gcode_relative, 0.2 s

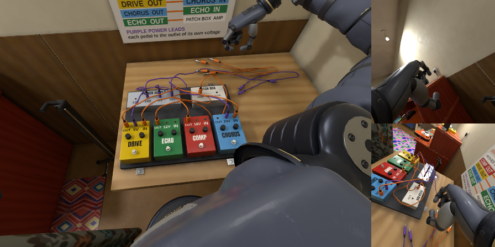R 415 -481 183, -13 12 -98, 56 83 2, 10, tips 17 29 107, 17 65 108, 6 44 74, -10 40 66, -21 39 60. L 521 285 228, 86 0 -50, -50 0 -86, 33, tips 15 -13 110, 15 -80 110, 7 -43 74, -10 -40 66, -21 -39 60. Base. Head -36 58. Camera 106 -41 532, 43 -31 -85, -59 -81 0

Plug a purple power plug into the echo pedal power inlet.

T1 G91 G1 X-6.2 Y-20.0 Z-2.1 A1.3 B1.9 C-7.5 S10.4
T2 G91 G1 X0.0 Y0.0 Z0.0 A0.0 B0.0 C0.0 S34.0
